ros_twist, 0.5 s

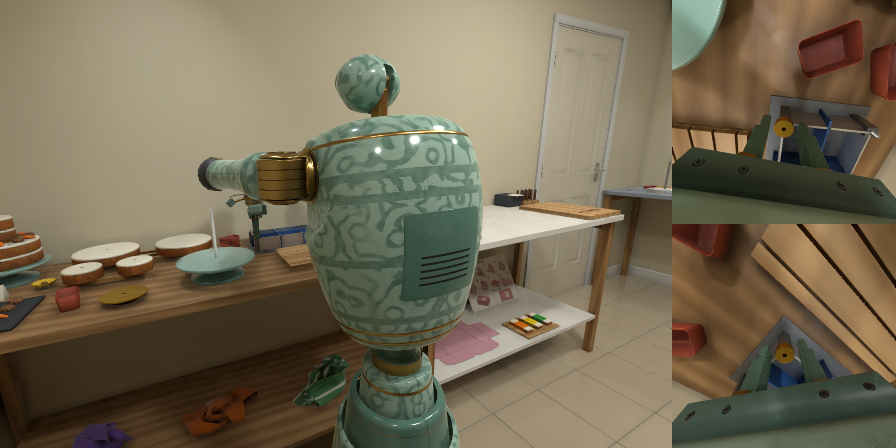R 619 -70 922, 0 2 -100, -81 59 1, 36. L 619 214 922, -1 0 -100, 99 -11 -1, 36. Base. Camera -572 416 1222, 89 -40 -22, -42 -91 -3

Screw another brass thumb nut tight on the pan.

right_twist: {linear: {x: -0.002, y: 0.002, z: 0.000}, angular: {x: -0.01, y: 0.03, z: -1.61}}
right_gripper: {position: 0.000}
left_twist: {linear: {x: 0.001, y: 0.001, z: 0.001}, angular: {x: 0.00, y: 0.00, z: -1.61}}
left_gripper: {position: 0.000}
cmd_vel: {linear: {x: 0.000, y: 0.000}, angular: {z: 0.000}}
